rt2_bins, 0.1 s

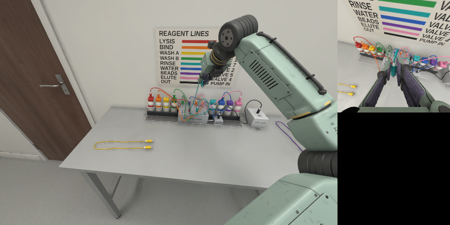R 804 -89 1157, 64 17 -75, 25 -97 -1, 13. Base. Head 6 36. Camera 243 9 1364, 81 8 -58, 10 -100 0

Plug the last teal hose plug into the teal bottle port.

0 136 112 122 131 111 127 255 128 128 128 128 128
